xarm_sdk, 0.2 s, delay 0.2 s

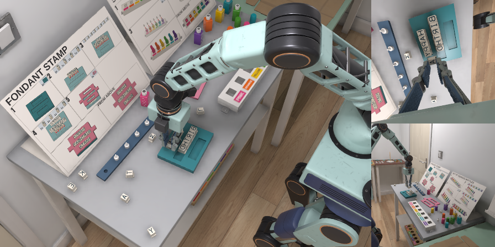R 461 223 84, 1 1 -100, -99 -11 -1, 18. Base. Camera 75 722 1156, 30 -45 -84, -83 -55 0
arm.set_servo_cartesian([460.6, 222.5, 84.1, -179.2, 0.5, -83.9])
arm.set_gripper_position(111)
base.move(0.0, 0.0, 0.0)

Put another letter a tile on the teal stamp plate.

arm.set_servo_cartesian([434.0, 218.5, 58.5, -179.6, 0.2, -82.9])
arm.set_gripper_position(76)
base.move(-0.2, -0.1, 0.0)
